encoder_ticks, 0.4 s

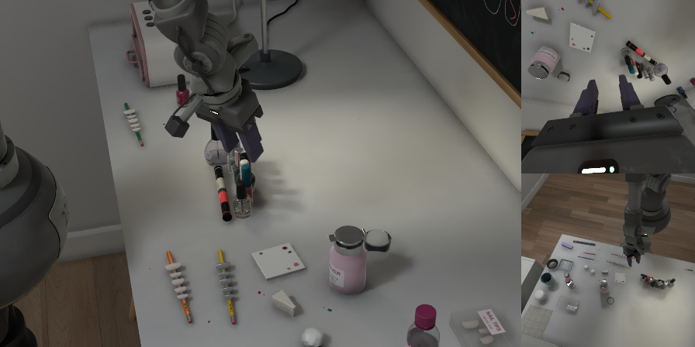R joints 32 33 25 128 10 10 -60, 457 -21 953, 26 21 -94, -63 78 0, 39. Torso joints 179. Camera 249 -1151 1709, 17 80 -58, 97 -23 -4
2410,2419,2333,3505,2157,2156,1362,39,179

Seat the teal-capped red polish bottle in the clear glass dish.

2428,2592,2441,3479,2082,2044,1272,39,179
